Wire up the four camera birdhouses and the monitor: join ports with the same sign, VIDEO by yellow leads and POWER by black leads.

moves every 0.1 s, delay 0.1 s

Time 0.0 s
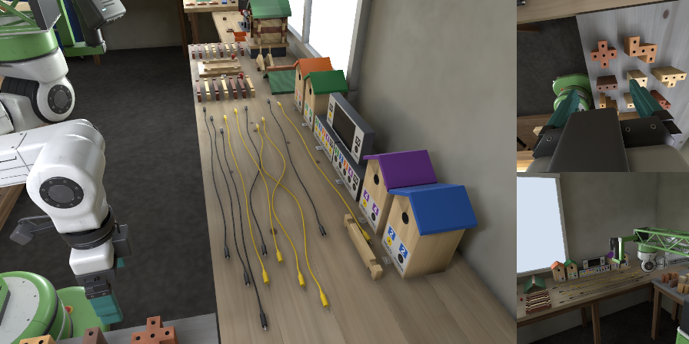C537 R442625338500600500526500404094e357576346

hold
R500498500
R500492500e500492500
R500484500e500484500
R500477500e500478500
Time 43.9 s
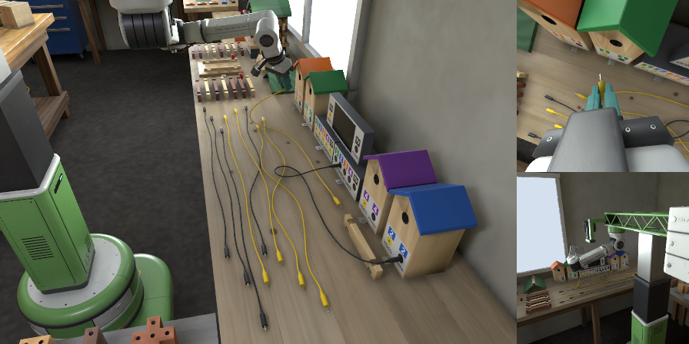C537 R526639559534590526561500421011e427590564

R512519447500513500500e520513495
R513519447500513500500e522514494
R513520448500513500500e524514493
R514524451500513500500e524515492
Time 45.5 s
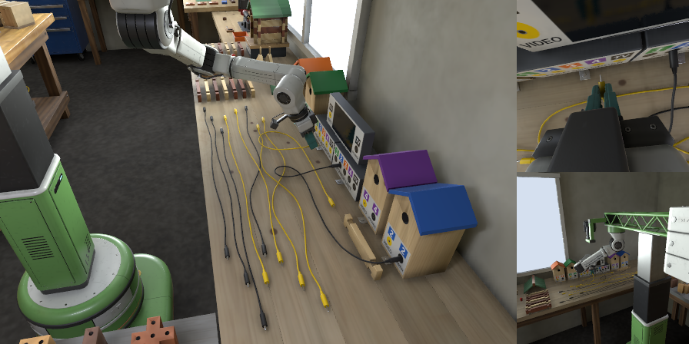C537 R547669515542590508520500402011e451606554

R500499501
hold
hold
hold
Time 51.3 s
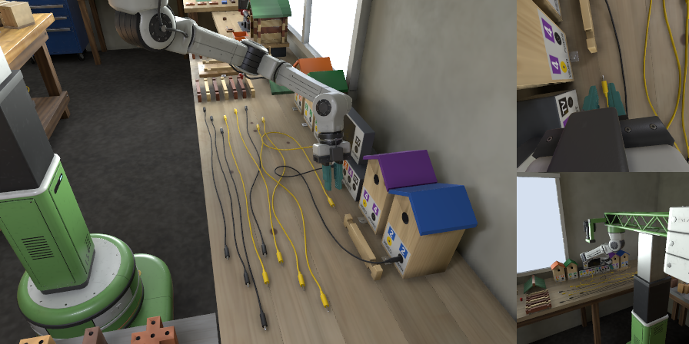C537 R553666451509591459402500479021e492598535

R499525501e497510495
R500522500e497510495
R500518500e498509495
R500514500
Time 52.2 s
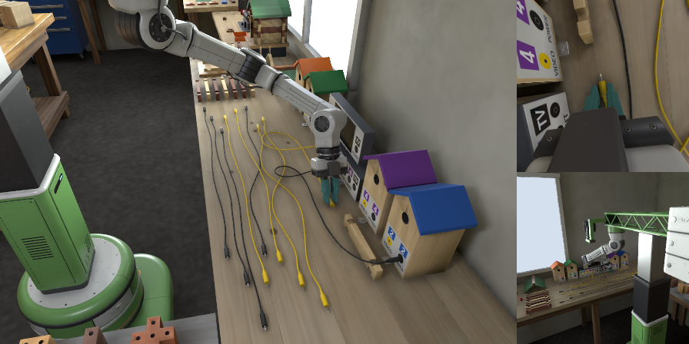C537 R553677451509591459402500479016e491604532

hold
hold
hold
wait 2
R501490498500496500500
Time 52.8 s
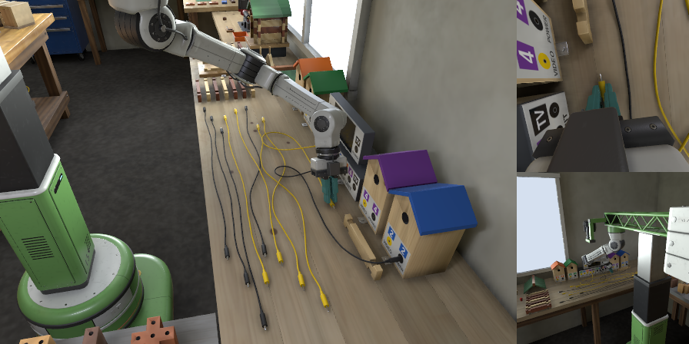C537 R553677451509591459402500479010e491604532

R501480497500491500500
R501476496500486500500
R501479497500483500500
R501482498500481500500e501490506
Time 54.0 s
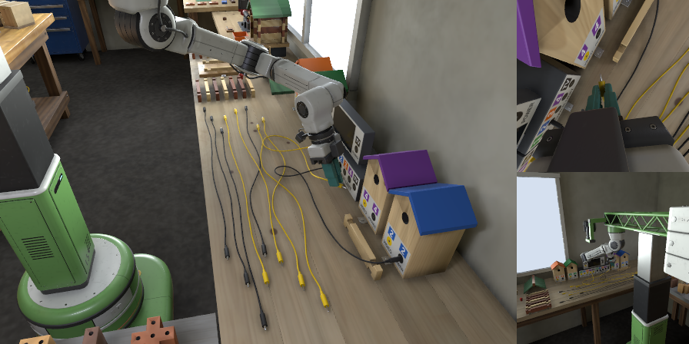C537 R554656446535591476443500418010e494598533

R499497486500480500500
R501503486500481500500
R502508488500481500500
R503512491500480500500
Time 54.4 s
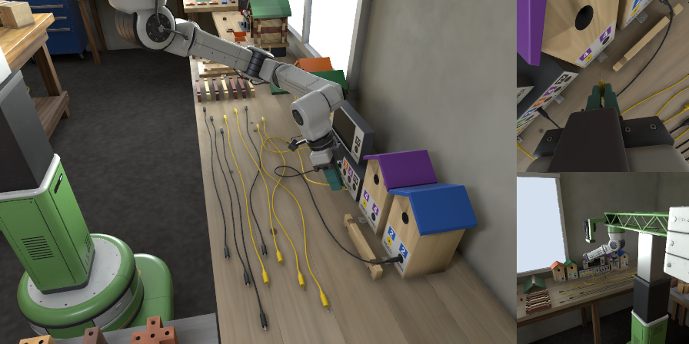C537 R554657441540591486468500405010e498602525

R504513493500480500500
R505514495500481500500e505511480
R506515496500481500500e505510480
R506515497500481500500e504511480
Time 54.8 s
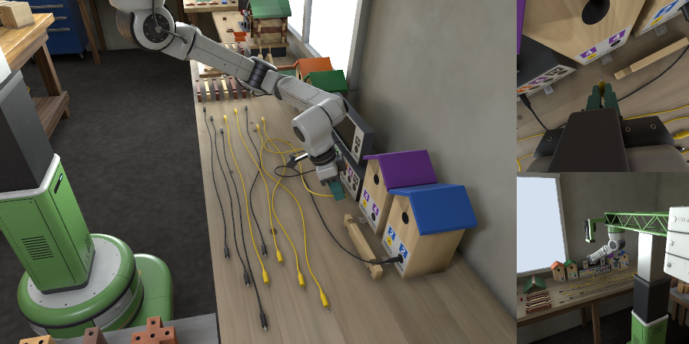C537 R556663438542591498496500400010e500607516

R506515497500481500500e503511480
R512512499500485500500
R516510500500490500500
R512505501500495500500
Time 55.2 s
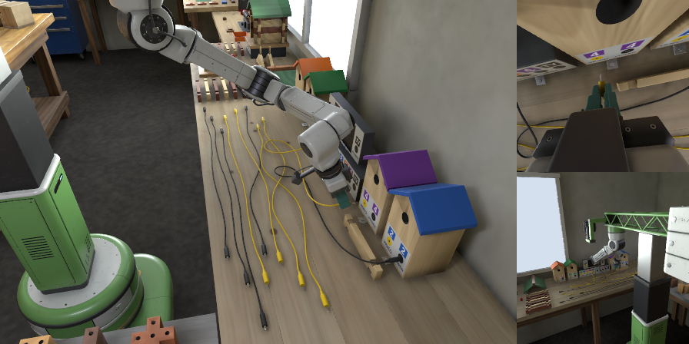C537 R561668438541591508518500402010e501610509

hold
hold
hold
R506499501
R511499502500500499500
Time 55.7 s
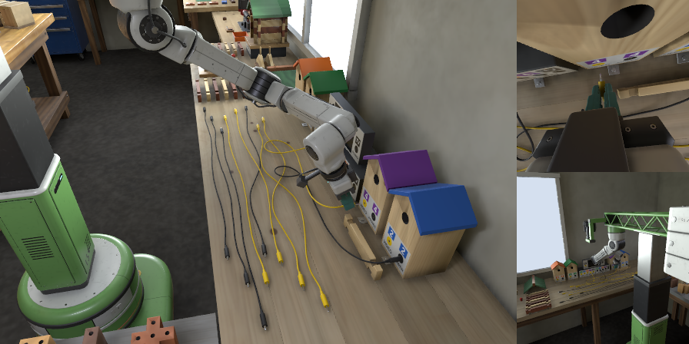C537 R562669438541591508520500402010e502610508

R512499502
R510499502
R511499502
R513500502
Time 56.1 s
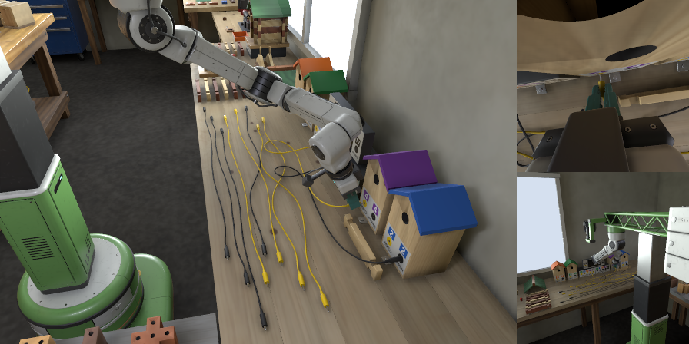C537 R567669439542591508520500402010e503609507

R515500503
R515500503
R514499503
R510499502
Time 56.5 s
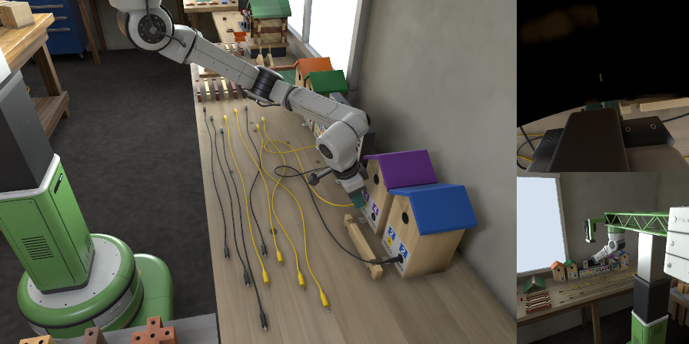C537 R570669439539592508520501402010e504608506

R504499501e500498503
R499499500
R497499499
hold
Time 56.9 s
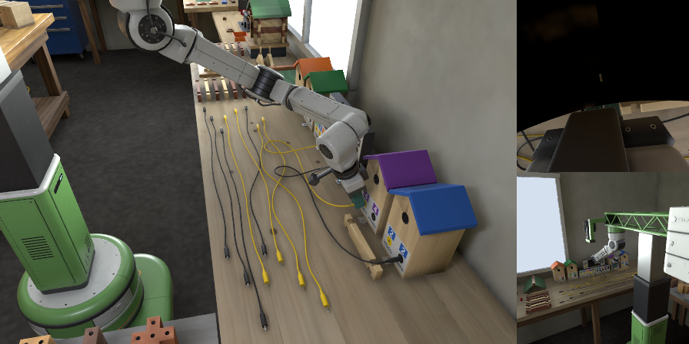C537 R570669439541591508520500402010e504608507

R498498499
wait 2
R498498499500499500510
hold
R498498499500500500500
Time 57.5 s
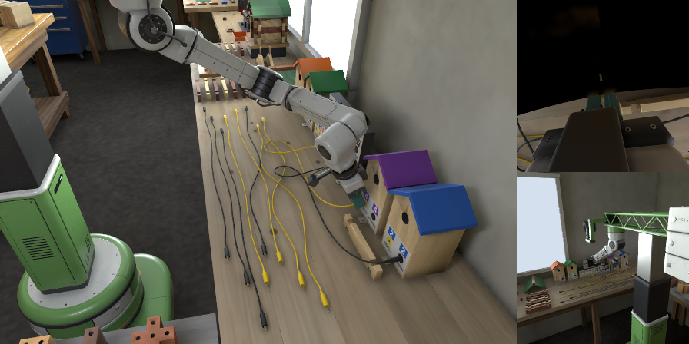C537 R570669439542591509520500402010e504608506

hold
hold
hold
R494495499500501500500
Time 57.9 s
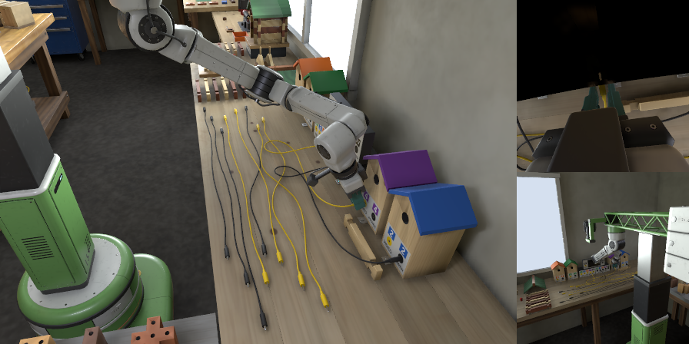C537 R569669439542591508520500402020e504608507

R485485495500504500500
R480479490500509500500
R480481487500514500500
R481486485500518500500e502492509
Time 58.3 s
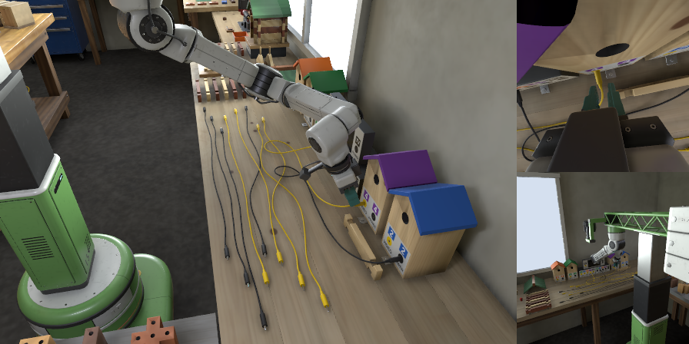C537 R562662436543590503508500400020e503607510

R482488483500519500500
R482490481500519500500
R483493479500519500500
R483495478500519500500
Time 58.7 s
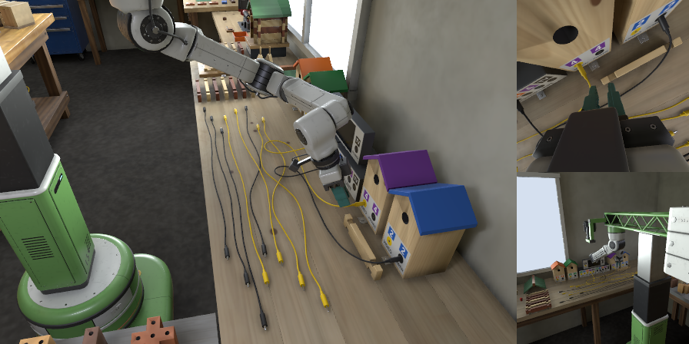C537 R555658428542590491480500402020e504605512

R484497476500519500500
R484498476500518500500e506494494
R485499475500518501500
R485499475500519500500
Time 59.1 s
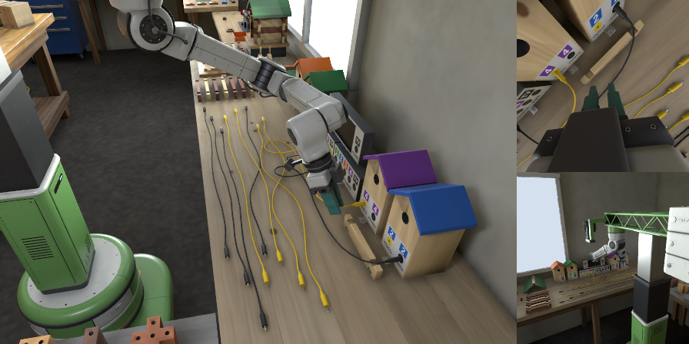C537 R548657418538590481455500411020e506603510

R485500476500519500500
R484500476500519500500
R485500476500519500500
R485500476500519500500
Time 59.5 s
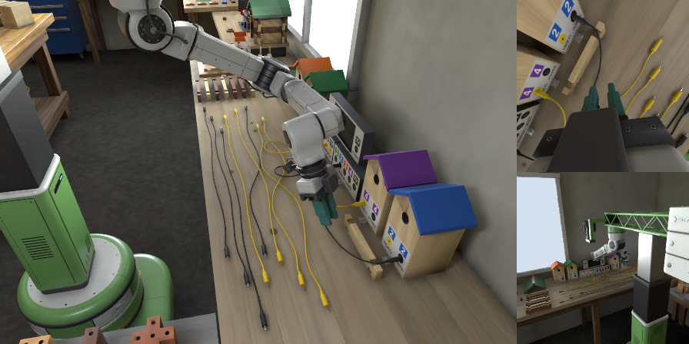C537 R542657407531590471432500427020e508602506

R484500476500518500500e507494489
R484501477500518500500e507494488
R485502477500519500500e506496487
R485503477500519500500e505499486
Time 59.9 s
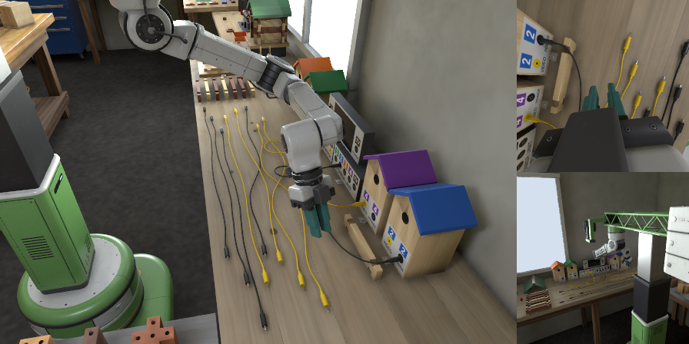C537 R535657398523591464415501448020e511600501

R485505477500519500500e505499485
R484507477500519501500e504500484
R485509479500518501500e503501484
R485511480499517500500e502503484
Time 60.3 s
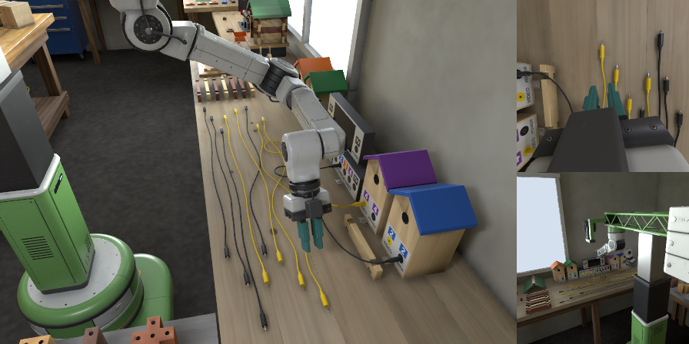C537 R529660388511591460404500473020e513599494

R486514481499515500500
R490512486500510500500
R496506493
R499501499
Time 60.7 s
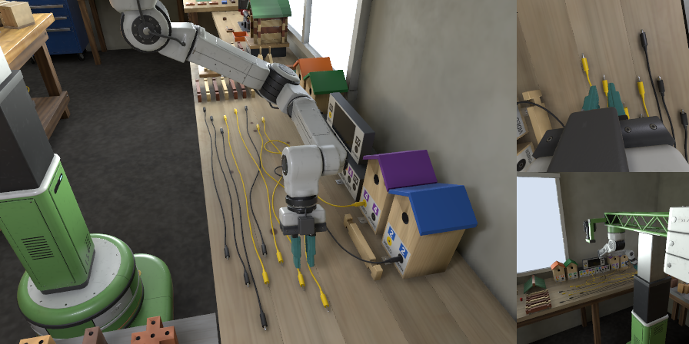C537 R525665382505591458401500488020e513601488

hold
hold
R499510500500500500496
R499520501
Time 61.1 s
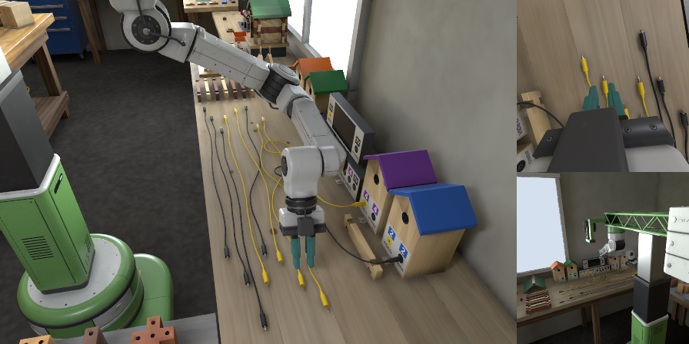C537 R525666382505591458401500488020e513602488

R499524501
R500522501
R500518500
R499513500
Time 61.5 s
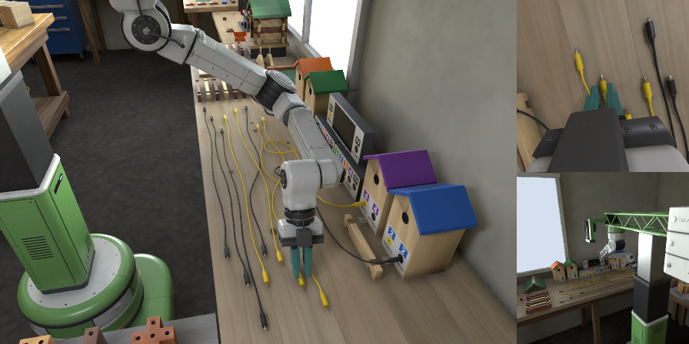C537 R524676383505591458401500488016e510607488

R499507500
hold
hold
R500500500500500500484
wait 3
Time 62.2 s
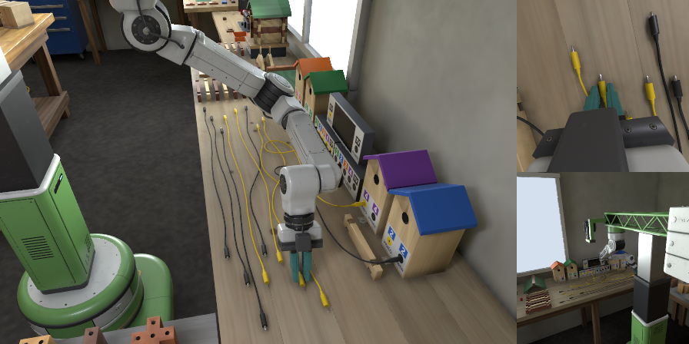C537 R524677383505591458401500488015e509608488

hold
hold
hold
hold
R501483503500497500500e506489505
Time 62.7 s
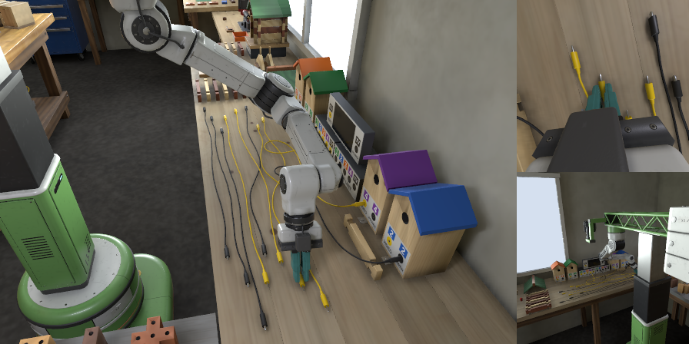C537 R524677383505591458401500488010e509608488

R501465508500493500500
R502453517500488500500
R503455527500485500500
R504465540500483500500
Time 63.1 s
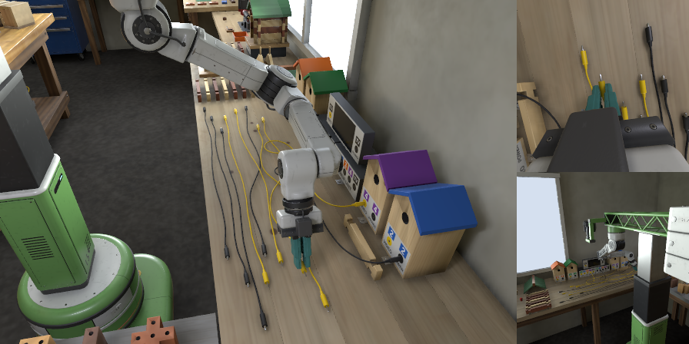C537 R525663388511590459403500475010e512601496

R504478550500483500500e490492545
R505489555500482500500e484495548
R505496557501482501500e479499548
R504500558501483501500e474502547
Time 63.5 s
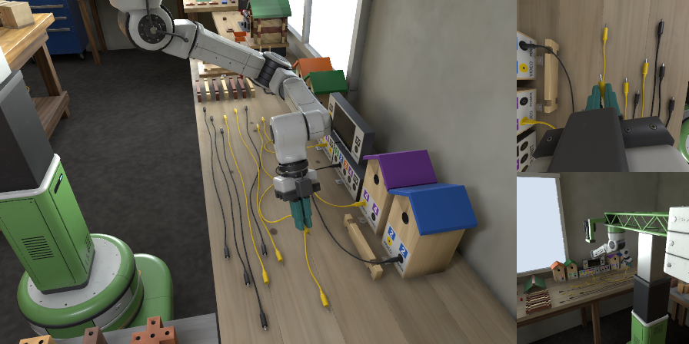C537 R527655409521590462413500451010e505599516

R504500558500483500500e470501546
R505500558500482500500e468499544
R505500558501482500500
R504500558501483500500
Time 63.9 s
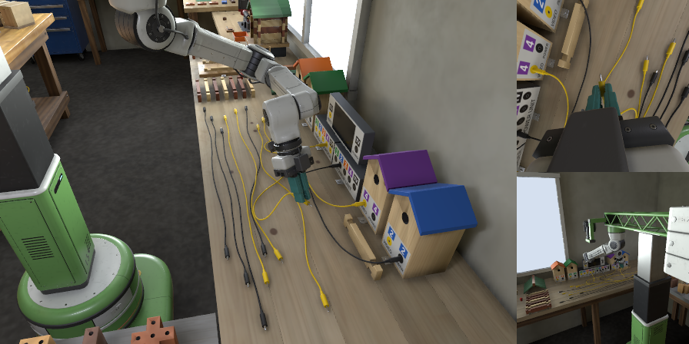C537 R529655433530590469428500431010e492599534

R504500559500483500500
R504500559500483501500e461494534
R505500559500482501500e462492530
R504500558500482500500e461492527
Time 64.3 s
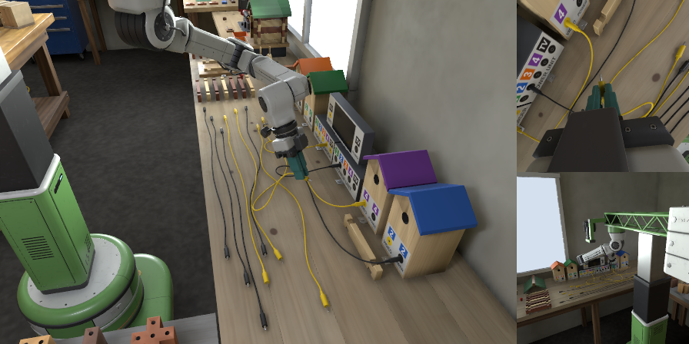C537 R531655458536591477447500415010e475597549

R504500559500482500500
R504500559501483500500
R504500558501483500500
R504500558500483500500
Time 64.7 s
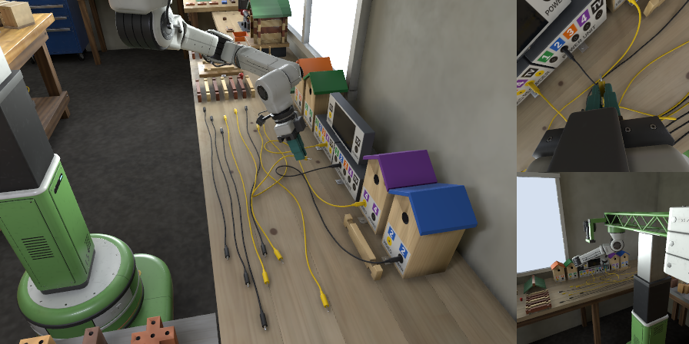C537 R532655483541591488471500404010e458595558

R504501559500482500500e467492512
R505504559500482500500
R508510556500482500500
R512521550500483500500
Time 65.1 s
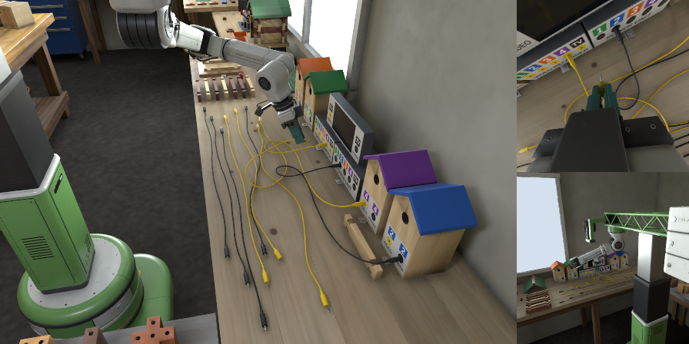C537 R534656508542591498497499400010e445593562

R516530541501484500500
R520529529501487500500
R522521518500491500500e516509493
R516510509e513503496
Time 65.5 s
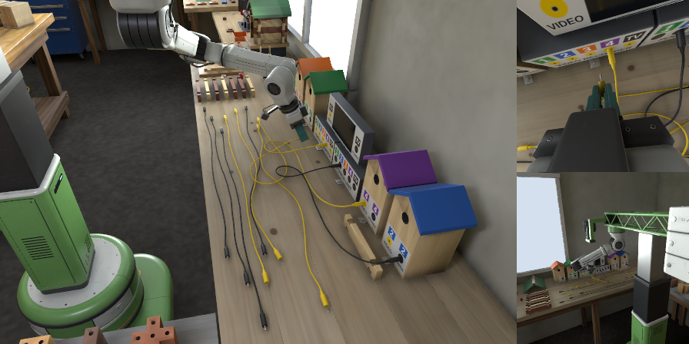C537 R542667523541591507518500402010e447599559

hold
hold
hold
hold
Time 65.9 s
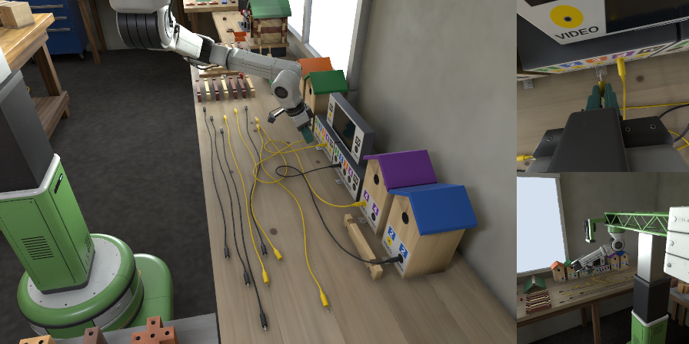C537 R544669525541591508519499402010e448599558

hold
hold
hold
hold
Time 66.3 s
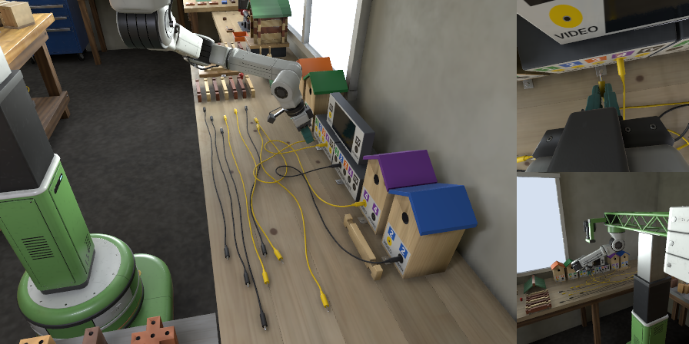C537 R544669525541591508519500402010e448599558

hold
hold
hold
hold
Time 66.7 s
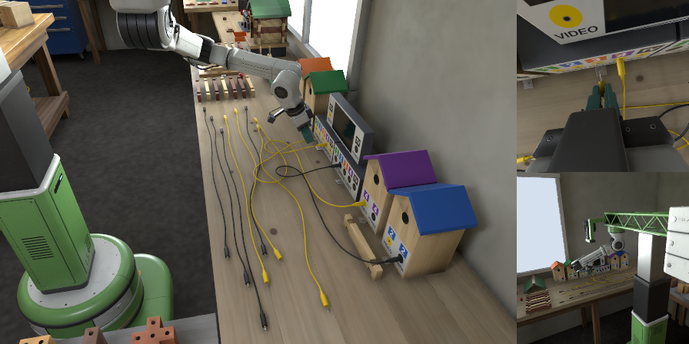C537 R544669525541591508519500402010e448599558

hold
hold
hold
hold
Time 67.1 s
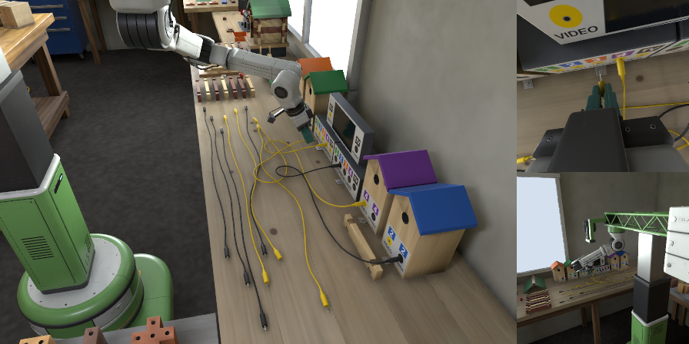C537 R544669525541591508519500402010e448599558

hold
hold
hold
R507499501
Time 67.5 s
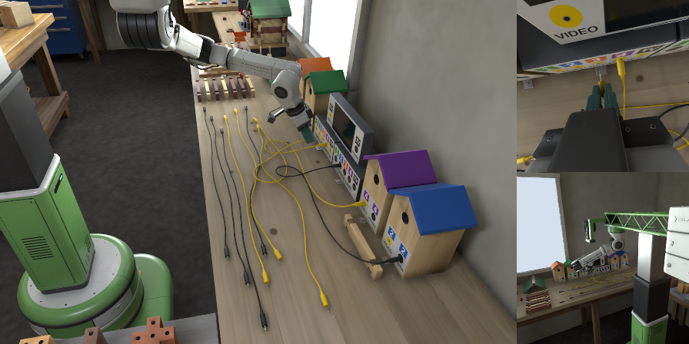C537 R544669525541591508519500402010e448599558

R513499502
R514500502
R511500502
R511499502
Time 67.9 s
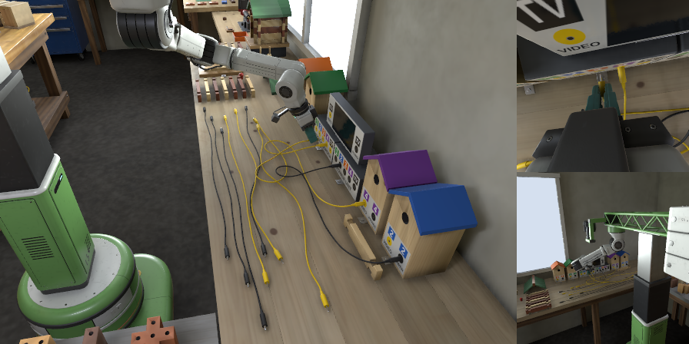C537 R549669526541591508519499402010e452599557

R513499502
R514499503
R514499503
R511499502
